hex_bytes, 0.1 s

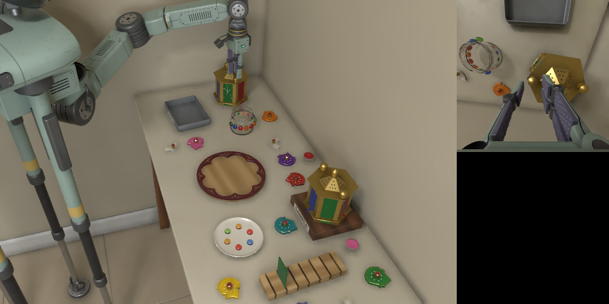R 43 842 1417, 0 100 0, -44 0 90, 33. Base. Camera 1775, 1 66 75, 100 -2 0

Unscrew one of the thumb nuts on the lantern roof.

80180083B800800800B9C800800800
